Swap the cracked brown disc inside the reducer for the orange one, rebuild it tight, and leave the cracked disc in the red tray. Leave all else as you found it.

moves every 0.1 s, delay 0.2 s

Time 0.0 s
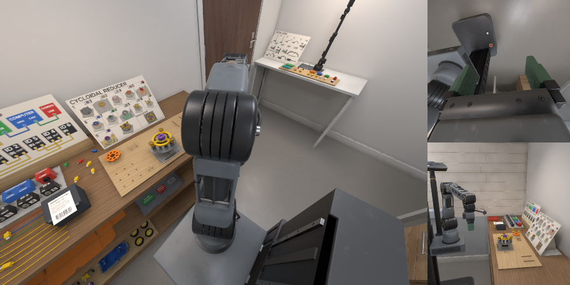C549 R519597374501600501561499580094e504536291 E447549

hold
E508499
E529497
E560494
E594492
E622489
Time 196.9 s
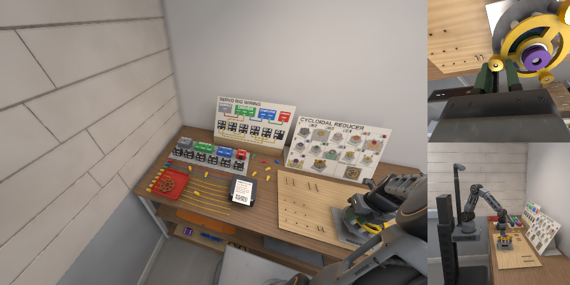C542 R634645306501600500595499469027e578546265 E518542

hold
R500500500500500500492
hold
hold
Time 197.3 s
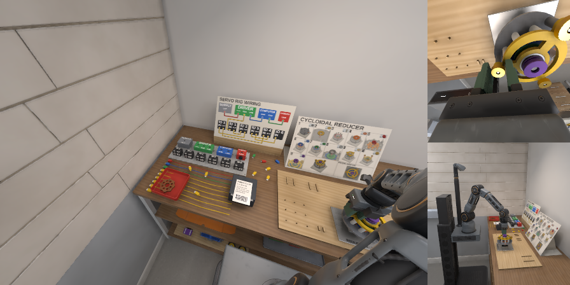C542 R635645309501600500595499469027e579547267 E518542

hold
hold
R500500500500500500492
hold
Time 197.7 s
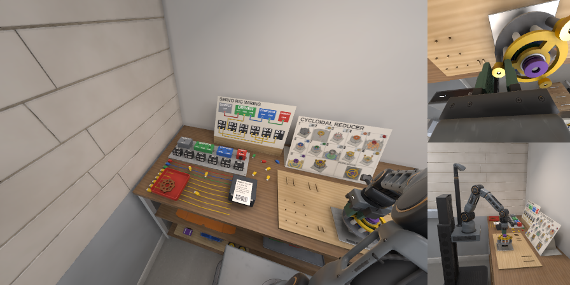C542 R635645309501600500595499469024e579547267 E518542

hold
R500500500500518500500
R500500500500537500500
R500500500500544500500
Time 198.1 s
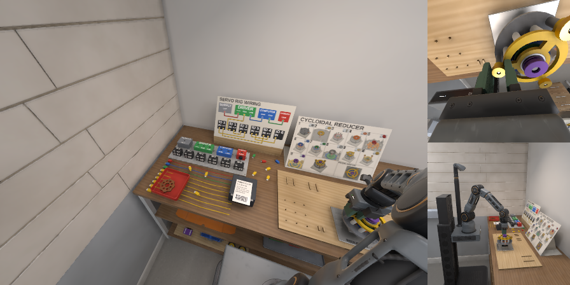C542 R635645309501600500594499466024e578547267 E518542

R500500500500544500500
R500500500500544500500
R500500500500545500500
R500500500500545500500
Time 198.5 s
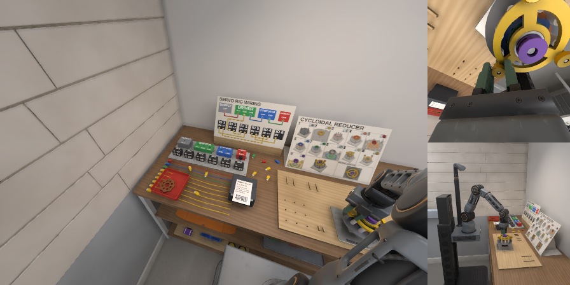C542 R635645309501600500548500412024e578547267 E518542

R500500500500543500500
R500500500500535500500
R500500500500528500500
R500500500500524500500
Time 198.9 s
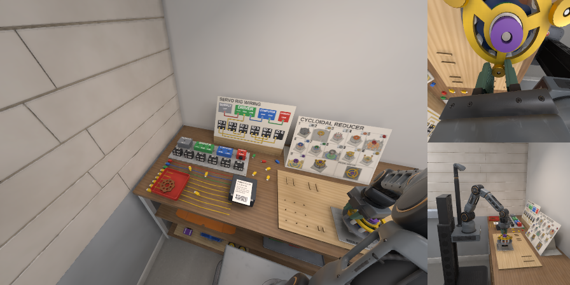C542 R635645309501600500494500400024e578547267 E518542

R500500500500523500500
R500500500500523500500
R500500500500523500500
R500500500500518500500
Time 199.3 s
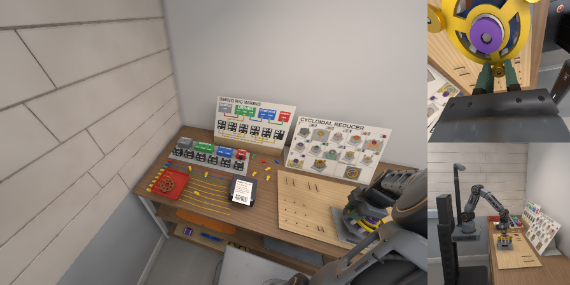C542 R635645309501600500459501409024e578547267 E518542

R500500500500512500500
R500500500500495500500
hold
hold
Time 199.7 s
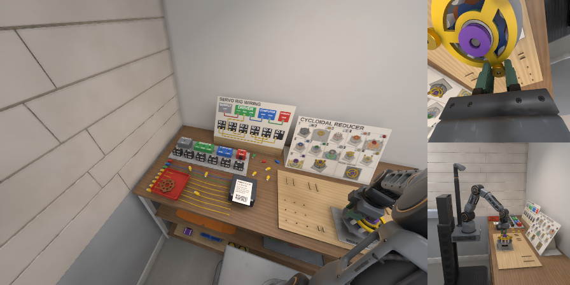C542 R635645309501600500444501417024e578547267 E518542

hold
hold
R500500500500505500500
R500499500500510500500
R500499500500509500500
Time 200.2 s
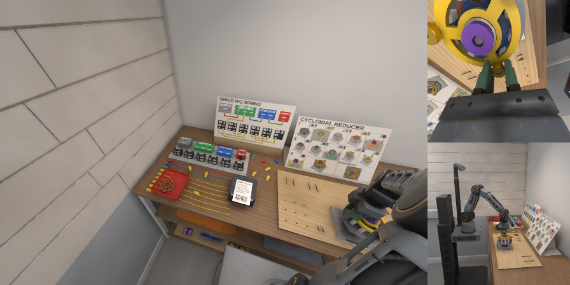C542 R635645309501600500445501416023e578547267 E518542

hold
hold
hold
hold
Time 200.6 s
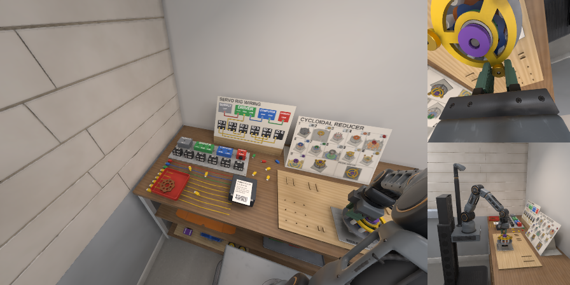C542 R635645309501600500440501420023e578547267 E518542

hold
hold
R500498500
hold
hold
R500498500500501500510
R500498500500501500508
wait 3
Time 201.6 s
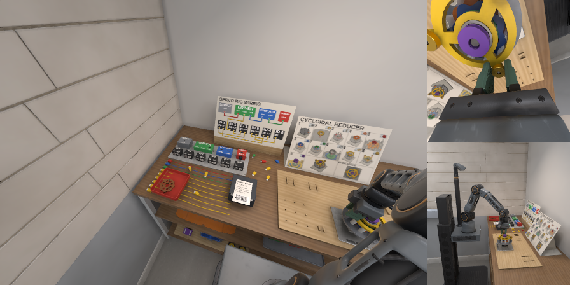C542 R635644309501600500439501421032e578547267 E518542

hold
R500494500
R500483500
R498469498500500500529
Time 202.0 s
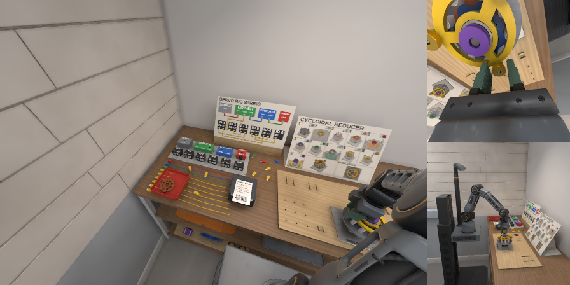C542 R635643309501600500439501421031e578547267 E518542

R494456495
R487451490
R480453485
R479463484
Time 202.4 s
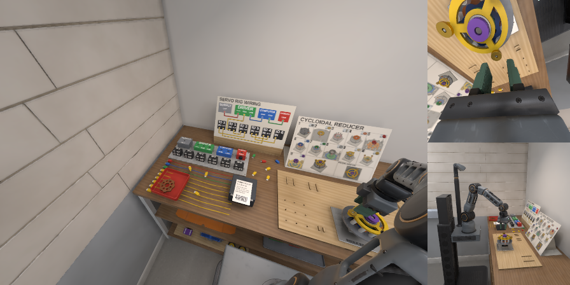C542 R633629308501600500438501421034e573544263 E518542

R484474487
R491486492
R496494497
hold
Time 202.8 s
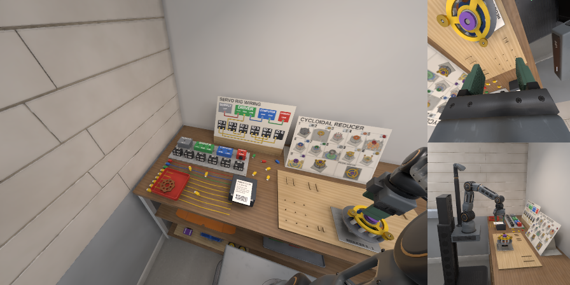C542 R625614302501600501438501421060e560539253 E518542

hold
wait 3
R500501500
hold
hold
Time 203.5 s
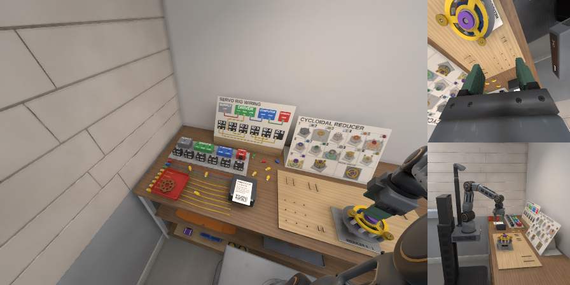C542 R625614302501600500438501421060e560539253 E518542

hold
hold
hold
hold
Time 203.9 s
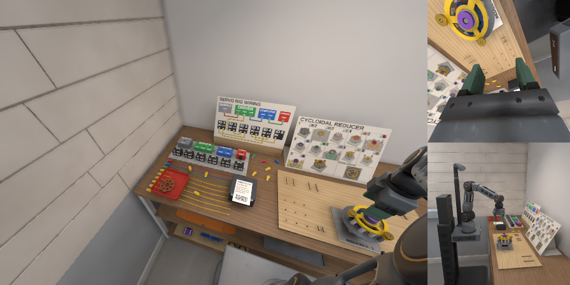C542 R625614302501600500438501421060e560539253 E518542

hold
hold
hold
hold
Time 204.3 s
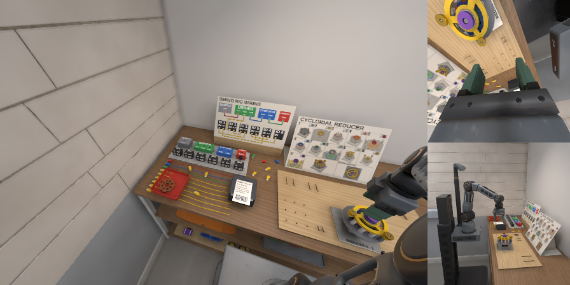C542 R625614302501600500438501421060e560539253 E518542

done
